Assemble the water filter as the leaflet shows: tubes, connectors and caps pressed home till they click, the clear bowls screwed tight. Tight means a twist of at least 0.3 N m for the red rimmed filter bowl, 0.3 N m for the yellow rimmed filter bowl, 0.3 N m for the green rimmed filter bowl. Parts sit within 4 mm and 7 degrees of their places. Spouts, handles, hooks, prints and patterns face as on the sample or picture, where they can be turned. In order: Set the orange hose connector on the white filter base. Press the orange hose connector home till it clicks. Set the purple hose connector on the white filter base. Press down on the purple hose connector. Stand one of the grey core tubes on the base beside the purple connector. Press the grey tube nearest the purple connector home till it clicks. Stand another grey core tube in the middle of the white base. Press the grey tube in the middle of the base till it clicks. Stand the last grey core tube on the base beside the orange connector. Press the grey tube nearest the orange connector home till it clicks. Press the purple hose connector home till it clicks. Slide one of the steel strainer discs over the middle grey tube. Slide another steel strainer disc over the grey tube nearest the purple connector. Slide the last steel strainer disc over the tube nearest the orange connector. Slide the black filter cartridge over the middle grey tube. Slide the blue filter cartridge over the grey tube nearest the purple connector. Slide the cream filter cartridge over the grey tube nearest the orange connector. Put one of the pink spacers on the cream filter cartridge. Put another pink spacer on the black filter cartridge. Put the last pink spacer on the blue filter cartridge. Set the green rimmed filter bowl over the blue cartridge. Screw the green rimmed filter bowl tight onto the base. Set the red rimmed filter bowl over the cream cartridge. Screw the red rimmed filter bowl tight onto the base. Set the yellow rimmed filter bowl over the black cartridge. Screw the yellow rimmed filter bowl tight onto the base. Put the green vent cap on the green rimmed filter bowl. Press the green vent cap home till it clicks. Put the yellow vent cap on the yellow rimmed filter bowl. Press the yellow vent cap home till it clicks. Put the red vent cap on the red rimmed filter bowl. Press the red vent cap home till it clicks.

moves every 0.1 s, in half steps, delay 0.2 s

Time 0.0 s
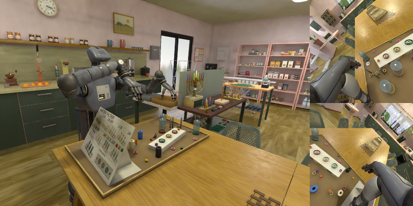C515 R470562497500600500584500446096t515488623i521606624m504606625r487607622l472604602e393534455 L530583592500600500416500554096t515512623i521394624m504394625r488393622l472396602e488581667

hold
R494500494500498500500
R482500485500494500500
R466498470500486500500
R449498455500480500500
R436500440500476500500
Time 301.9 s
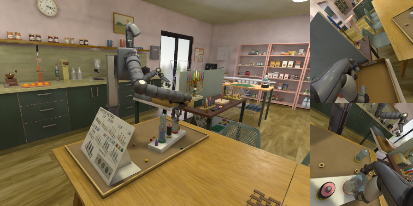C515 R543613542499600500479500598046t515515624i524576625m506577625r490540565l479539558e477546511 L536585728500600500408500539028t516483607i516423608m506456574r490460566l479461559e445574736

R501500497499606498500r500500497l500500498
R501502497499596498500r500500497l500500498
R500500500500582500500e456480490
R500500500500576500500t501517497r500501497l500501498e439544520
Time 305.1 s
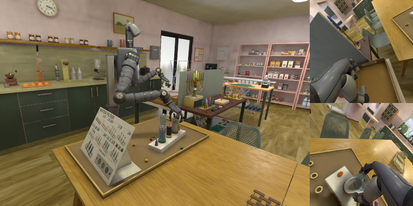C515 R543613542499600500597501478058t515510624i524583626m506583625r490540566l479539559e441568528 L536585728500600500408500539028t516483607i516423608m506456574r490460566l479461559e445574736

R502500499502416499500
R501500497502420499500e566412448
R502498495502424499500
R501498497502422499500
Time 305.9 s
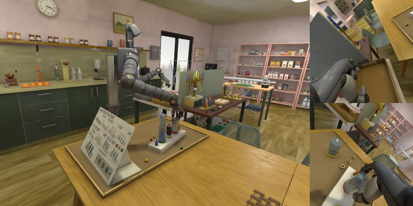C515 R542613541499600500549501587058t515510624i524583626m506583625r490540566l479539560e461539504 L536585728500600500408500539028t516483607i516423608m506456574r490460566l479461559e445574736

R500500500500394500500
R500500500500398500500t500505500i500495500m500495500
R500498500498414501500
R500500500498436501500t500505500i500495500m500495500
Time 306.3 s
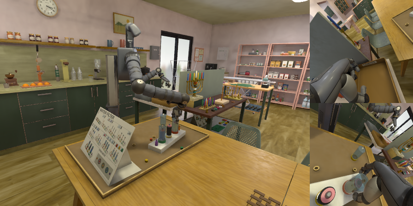C515 R543613542500600501473499596058t515510624i524583626m506583625r490540566l479539560e478546511 L536585728500600500408500539028t516483607i516423608m506456574r490460566l479461559e445574736

R499500498498466501500t500504500i500495500m500495500
R499500498498498501500t500499500i500495500m500499500
R499502498498530501500t500501500i499499500
R499502498500558500500t500509499i499497499m500496499r500500499l500501499
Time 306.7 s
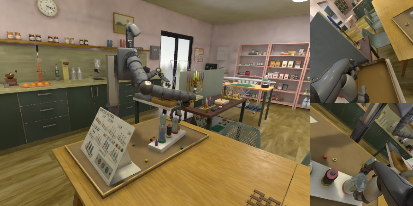C515 R543613542500600501432499573049t515515624i524578626m506578625r490540566l479539560e488548516 L536585728500600500408500539028t516483607i516423608m506456574r490460566l479461559e445574736

R499502498499584498500t501516498i499494499m500493499r500500497l501500497
R500502500499600498500t502518497i499492499m500492498
R500500500500606500500t502518497i499490499m500490498r500500497l501501497
R500500500500606500500r500500497l501500497
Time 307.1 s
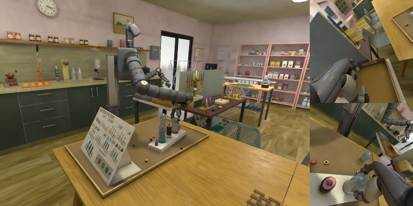C515 R543613542500600500465500594047t514516624i524577625m506577625r490540565l479539558e480547512 L536585728500600500408500539028t516483607i516423608m506456574r490460566l479461559e445574736

R500502500500606500500
R499502498499604498500r500500497l500500498
R499502498499592498500
R498502501499580498500t502517497r500501497l500501498e456488495
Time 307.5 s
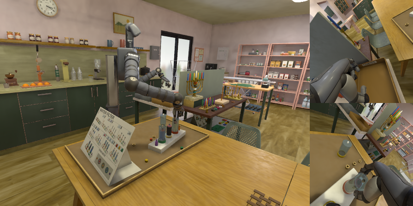C515 R543613542499600500540501592045t515516624i524577625m506577625r490540561l479539555e463540505 L536585728500600500408500539028t516483607i516423608m506456574r490460566l479461559e445574736

R499502503500576500500e437554527
R498502501500578500500e426596555
R500502500500582500500t503518497r499501498l500501499
R500502500498592501500
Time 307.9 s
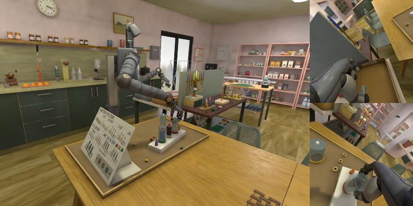C515 R543613542500600500586500551045t514516624i524576626m506577625r491541558l479540553e452540505 L536585728500600500408500539028t516483607i516423608m506456574r490460566l479461559e445574736

R500502500498602501500
R500502500498606501500
R500502500498608501500r500502499l500501499
R500502500498608501500
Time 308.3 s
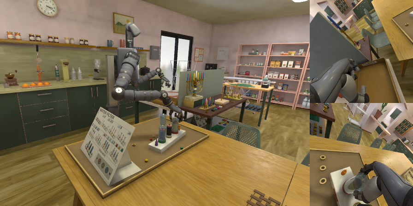C515 R543613541500600501599500487045t515516624i524576626m506576625r490541556l479541552e441563524 L536585728500600500408500539028t516483607i516423608m506456574r490460566l479461559e445574736

R501500502499606503500
R501500502499590503500
R501500502501568502500t500515498i499492499m500493498
R501500502500542500500t500506499i499497499m500497499
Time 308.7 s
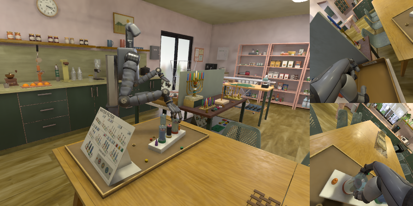C515 R543613541501600500562500421045t516516624i524576626m506576625r490543556l478542551e448582551 L536585728500600500408500539028t516483607i516423608m506456574r490460566l479461559e445574736

R501500502498522501500t501500500i500501500m500501500
Rt501498500i500502500m500502500
R500500500501502502500t501497500i500503500m500503500
Rt501496500i500504500m500504500
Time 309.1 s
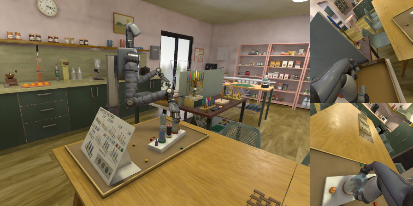C515 R543613541501600500531500405047t515515624i524576625m506577625r490543556l478542551e456586562 L536585728500600500408500539028t516483607i516423608m506456574r490460566l479461559e445574736

Rt500496500i500505500m500505500r500498504l500498503
Rt499498500m500503500
R500500500500490500500i499502500r500498507l501498506
R500500500500468500500l500500504e474492463
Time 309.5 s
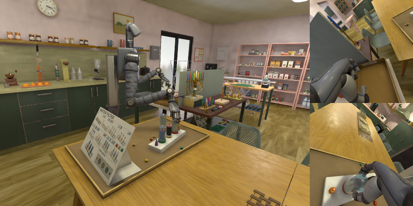C515 R543613541500600500529500404056t516511624i524581626m507581625r490543556l478542551e457586562 L536585728500600500408500539028t516483607i516423608m506456574r490460566l479461559e445574736

R500500500500444500500r500500503l500500502
R499500498500422500500r500500502l500500502
R499500498502406499500r500500502e435450398
R498500501502400499500r500500502
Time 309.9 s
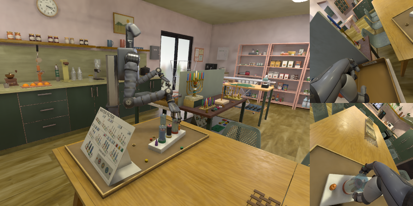C515 R543613542500600500550500413058t515510624i523583626m507583625r490541563l478540557e452584556 L536585728500600500408500539028t516483607i516423608m506456574r490460566l479461559e446574737

R498500501502400499500r500500502l501500501
R500498500502402499500l501500501
R500498500502402499500e505384375
R502498499501406497500l500499501
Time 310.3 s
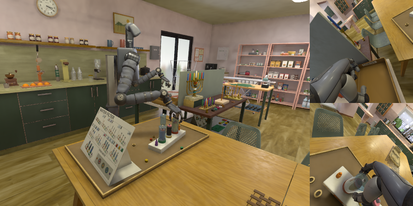C515 R543613542499600500594501466058t515510624i523583626m507583625r490541565l478540558e441571533 L536585728500600500408500539028t516483607i516423608m506456574r490460566l479461559e445574737

R500500500502410499500
R500500500502416499500e568386424
R503500497502422499500e563424456
R503500497500422500500
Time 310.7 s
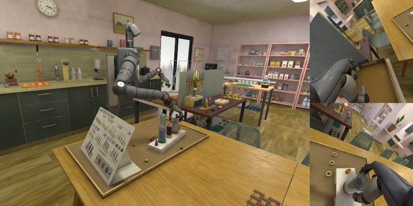C515 R542613542499600499594501534058t515510624i523583626m507583625r490541566l479539559e447546509 L536585728500600500408500539028t516483607i516423608m506456574r490460566l479461559e445574736

R501498497502418499500
R500498500502414499500
R501498502502408499500
R501498502500402500500
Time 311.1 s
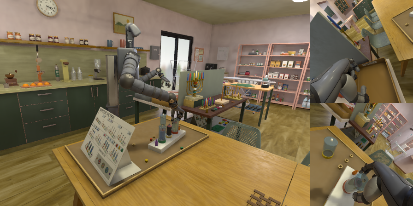C515 R543613541500600499559501581058t515510624i523583626m507583625r490541566l478539560e459537504 L536585728500600500408500539028t516483607i516423608m506456574r490460566l479461559e445574737

R500498500500400500500
R500500500500400500500
R500500500500400500500
R500500500498406501500t500505500i500495500m500495500
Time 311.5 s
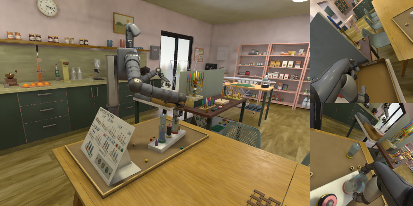C515 R543613542500600500503500600058t515510624i523583626m507583625r490541566l478539560e473545509 L536585728500600500408500539028t516483607i516423608m506456574r490460566l479461559e445574737

R500500500498420501500
R500500500498442501500t500505500m500495500
R499500498498470501500t500504500i500495500m500495500
R497502499498498501500t499499500i500495500m499500500
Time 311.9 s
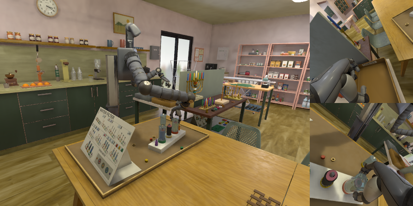C515 R543613542501600501433500574051t515513624i523580626m507579625r490541566l478539560e487548516 L536585728500600500408500539028t516483607i516423608m506456574r490460566l479461559e445574737

R497502499500528500500t499502500i500499500m500499500
R499502498500554500500t501517498i499493499m500492498r500500498l501501498
R499502498500580500500t503532493i499487498m500486496r500500497
R500502500500594500500t505537489i498482496m499482494l501500497
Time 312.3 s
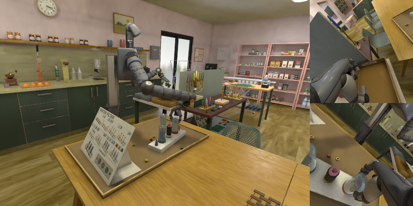C515 R543613542500600500429500571049t514514624i524577626m506578625r490541566l478539560e488549517 L536585728500600500408500539028t516483607i516423608m506456574r490460566l479461559e445574737

R500500500500600500500r500500497l501500497
R498500501500602500500t505537488i498480495m500480494r500500497
R498500501500602500500l500500498
R500500500499598498500r500500497l500500498
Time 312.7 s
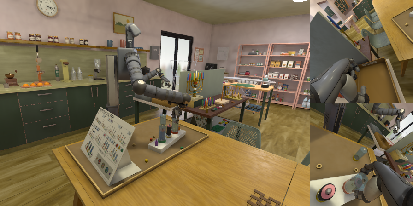C515 R543613541500600500476500597044t514517624i524577625m506577625r490540563l479539557e475546510 L536585728500600500408500539028t516483607i516423608m506456574r490460566l479461559e445574737

R500500500499590498500e442454474
R498502501499584498500t505537488r500501497l500501498
R499502503502580499500e454488496
R501500502502578499500e434550524
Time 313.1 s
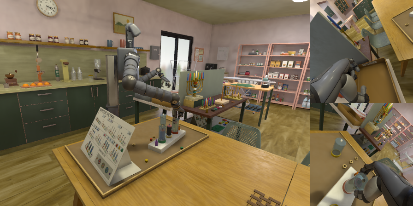C515 R543613541499600499554501584044t514518624i525576625m507577625r490540560l479539554e460538504 L536585728500600500408500539028t516483607i516423608m506456574r490460566l479461559e445574737

R500500500500580500500t510538488r500501498l500501498e427590550
R501500497497586499500t513538488
R503500497497590499500
R504500492500586500500t525537488i495483496m496477493r499501499l500501500
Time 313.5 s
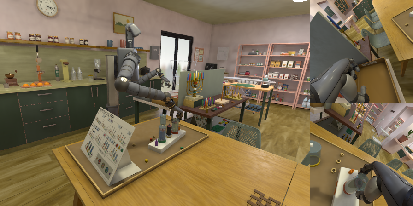C515 R542613542499600501588500548043t508518624i525575625m507577625r490541558l479540553e448545508 L536585728500600500408500539028t516483607i516423608m506456574r490460566l479461559e445574737

R503500490498574501500t532537488m495476492
R495498493499548503500
R492498496499526503500m494475491
hold
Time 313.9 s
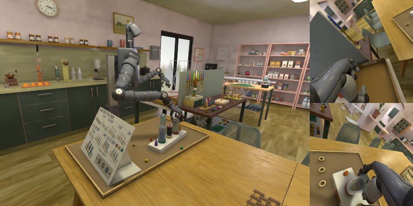C515 R544614542501600501599499489036t489523619i526569624m511578625r490542556l478542551e440564524 L536585728500600500408500539028t516483607i516423608m506456574r490460566l479461559e445574737

hold
R501498497i495487496m495475491r500501500
R501498497497502503500t520522498i497493498m497485496
R499498498497488503500t502503500i500499500m500499500r500499500
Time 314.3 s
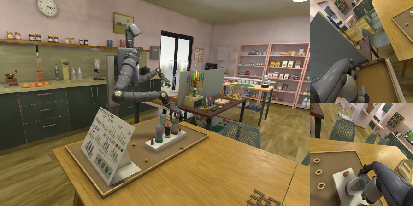C515 R543614542501600501598499482038t491521620i526569624m509578625r490543556l478542551e440566527 L536585728500600500408500539028t516483607i516423608m506456574r490460566l479461559e445574737

R499500498499484503500t500499500i501502500m501502500r500499500
R501500497499492503500t500498500i501503500m501503500
Rt500498500i500504500m500504500
Rt506492501i500507500m499507500r500500502l500499501
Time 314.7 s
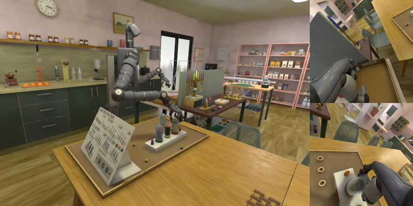C515 R543614542501600500600499490040t490519620i526570625m509578625r490542556l478542551e440563523 L536585728500600500408500539028t516483607i516423608m506456574r490460566l479461559e445574736

Rt515486502i499514500m498512500l500498503
R498500501500500500500t518490503i498511500m498508500r500499506l501498506
Rt516496503i498507501m498502500r500499504l500499504
Rt510501502m499496500l500500502
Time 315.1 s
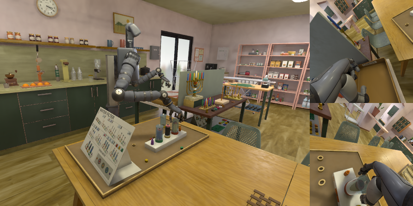C515 R543614541500600500600500492056t496511621i526578625m509586625r490542558l478541552e441563523 L536585728500600500408500539028t516483607i516423608m506456574r490460566l479461559e445574736

R500494500t506502501r500500502l500500502
R500482500t504502500
R500464500m499499500r500500502
R501446502r500500502l501500501
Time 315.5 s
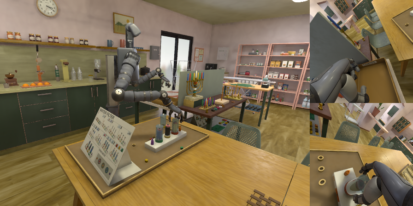C515 R543613542500600500600500492064t512507624i524585626m507587625r490541562l478540556e441563523 L536585728500600500408500539028t516483607i516423608m506456574r490460566l479461559e445574736

R496444508500494500500t501498500i500502499m500501500r500500502l501500501
R490458521500484500500i500502500
R484480533500474500500r500499501
R482498543500468500500m500501500r500499501l500499501
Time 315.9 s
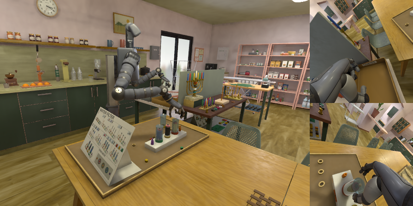C515 R542603542500600500600500493063t515508624i524585626m506586625r490541565l479540558e441560520 L536585728500600500408500539028t516483607i516423608m506456574r490460566l479461559e445574736

R481506547500466500500
R479508548501464502500
R479508548503464501500
R480508545502464499500
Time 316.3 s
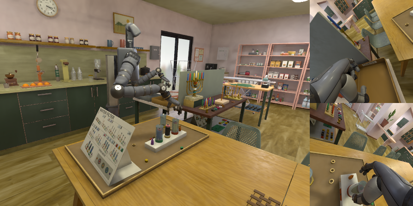C515 R539601551500600499599500515066t515506624i524587626m507587625r490540566l478539560e441555516 L536585728500600500408500539028t516483607i516423608m506456574r490460566l479461559e445574736

R479508548500464500500
R479508548500464500500
R481508547500464500500
R481508547500464500500
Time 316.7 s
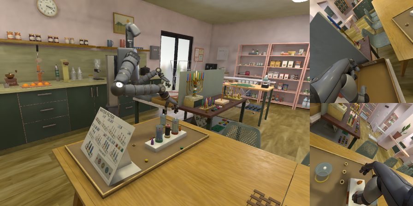C515 R534603561500600500591500541066t515506624i524587626m507587625r490540566l478539560e443550512 L536585728500600500408500539028t516483607i516423608m506456574r490460566l479461559e445574737

R481508547502464499500
R481508547503464501500
R479508546501464502500
R479508546500464500500
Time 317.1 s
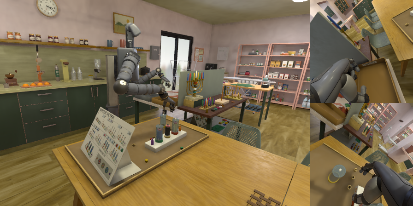C515 R530605571500600500577500564066t515506624i524587626m507587625r490540566l478539560e448547509 L536585728500600500408500539028t516483607i516423608m506456574r490460566l479461559e445574736

R480506545502466499500
R483506542502470499500
R485506535500474500500
R488504526500480500500
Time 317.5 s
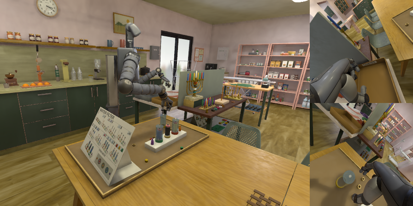C515 R526607581500600500558500582066t515506624i524587626m507587625r490540566l478539560e455546508 L536585728500600500408500539028t516483607i516423608m506456574r490460566l479461559e445574736

R494502517501486502500
R495502510501492502500
R498502505
hold
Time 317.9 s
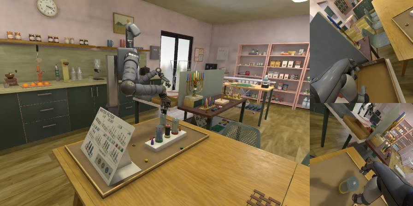C515 R523608587500600500544500590066t515506624i524587626m507587625r490540566l478539560e459548509 L536585728500600500408500539028t516483607i516423608m506456574r490460566l479461559e445574737

hold
hold
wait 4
R498514501502498499500
R498530501
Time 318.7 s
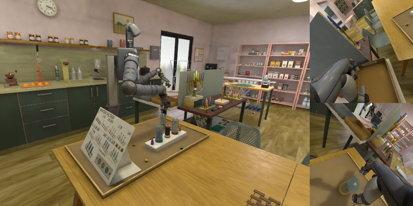C515 R523608587500600500543500590066t515506624i524587626m507587625r490540566l478539560e460548509 L536585728500600500408500539028t516483607i516423608m506456574r490460566l479461559e445574736

R498546501
R500554500e489530521
R500548500
R500534500t500506500i500497499m500496500
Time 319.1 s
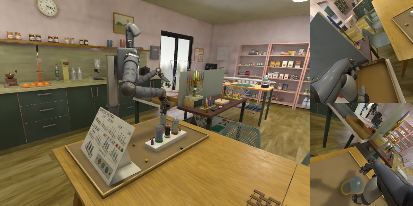C515 R523615587500600501542500591066t515506624i524587626m507587625r490540566l478539560e459550511 L536585728500600500408500539028t516483607i516423608m506456574r490460566l479461559e445574736

R500518500i500496499m500495500
Rt500506500i500495500m500495500
R500502500t500505500i500494500m500495500
Rt500505500i500494500m500495500
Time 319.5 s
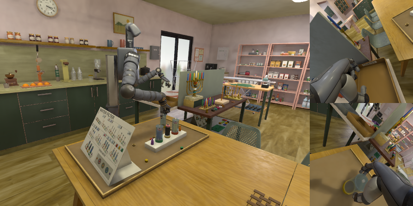C515 R523622588500600501542499591058t515511624i524584625m506584625r490540566l478539560e457555514 L536585728500600500408500539028t516483607i516423608m506456574r490460566l479461559e445574736

Ri500495500m500495500
Rt500504500i500495500m500495500
Rt500499500i499500500m500499500
Rt500508499i499497500m500497499r500500499l501500499
Rt501516498i499494499m500494498r500500497l501500497
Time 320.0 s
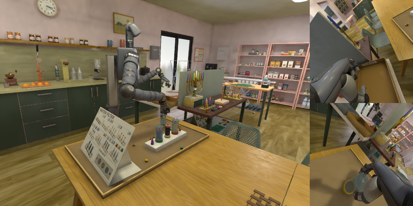C515 R523622588500600501542499591048t515514624i524577625m506578625r490540566l478539560e457555514 L536585728500600500408500539028t516483607i516423608m506456574r490460566l479461559e445574736

Rt501521497i499491499m500491498
R500496500r500500497
R500486500t501520497i499489499m500489498r500500497l501501497
R500472500t501520496
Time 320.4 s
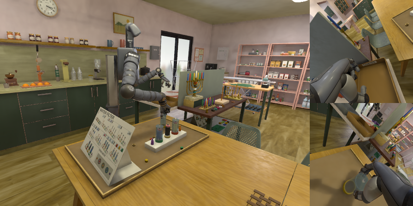C515 R523622588500600501542499591046t515517624i524577625m506578625r490540563l479539557e457555514 L536585728500600500408500539028t516483607i516423608m506456574r490460566l479461559e445574736

R501454496500498500500r500500497
R501438491r500500497l500500498
R502428482500494500500
R500424472500490500500r500501497l500500498
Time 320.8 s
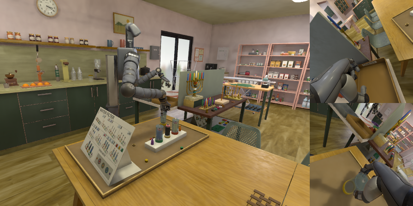C515 R523614587500600501542499591046t515517624i524577626m506577625r490540560l479540554e458552512 L536585728500600500408500539028t516483607i516423608m506456574r490460566l479461559e445574736

R501426457500484500500e517410458
R502432446500480500500e515396458
R503440433500478500500r499501499l500501499e504404469
R507448425500474500500e476462487
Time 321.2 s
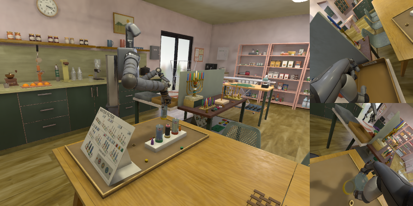C515 R523600581500600500535499594046t515517624i524577626m506577625r490540557l479540552e461537503 L536585728500600500408500539028t516483607i516423608m506456574r490460566l479461559e445574736

R506456413501468502500e462508501
R504460405501466502500r500502499l500501499
R504464401500466500500
R506466400498466501500
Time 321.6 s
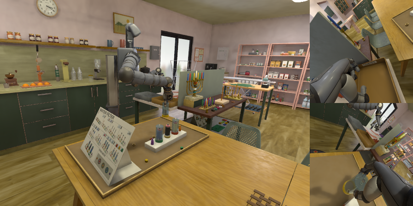C515 R524588563501600501513499599045t515517624i524577626m506577625r490541557l478541551e458527500 L536585728500600500408500539028t516483607i516423608m506456574r490460566l479461559e446574737

R506466400499464503500
R506466400499464503500
R506472404498468501500e523474494
R505482413498470501500
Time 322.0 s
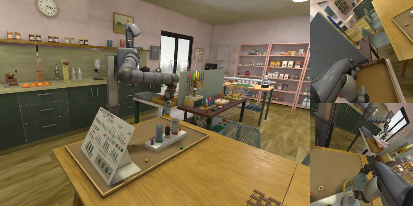C515 R526580542500600501487499599045t515517624i524577626m507577625r490543556l478542551e456527500 L536585728500600500408500539028t516483607i516423608m506456574r490460566l479461559e445574736

R503504433499476503500
R502524452499484503500
R501534474
R500532489498498501500
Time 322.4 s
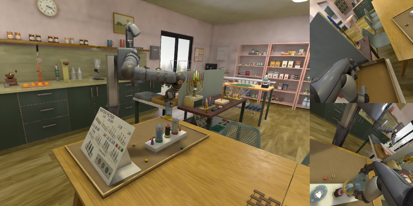C515 R527578526500600502468499595045t515517624i524577626m506577625r490543556l478542551e461522499 L536585728500600500408500539028t516483607i516423608m506456574r490460566l479461559e445574736

R499524496
R499514498
R500506500
hold
